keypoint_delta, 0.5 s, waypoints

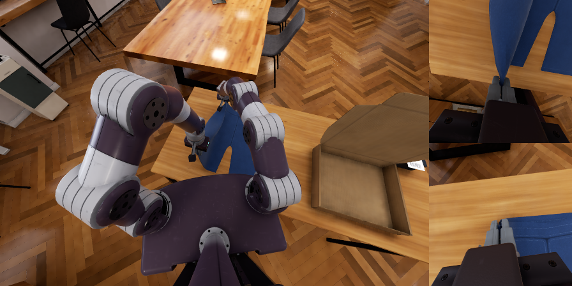R 77 753 696, 12 87 48, 97 -1 -23, 7. L -72 653 288, -1 100 -1, 95 0 -30, 7. Base. Camera 840, 0 89 45, 100 0 0

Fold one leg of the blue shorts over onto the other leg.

R500500501505499499496499501 L500501500505500497496500500 B500500500
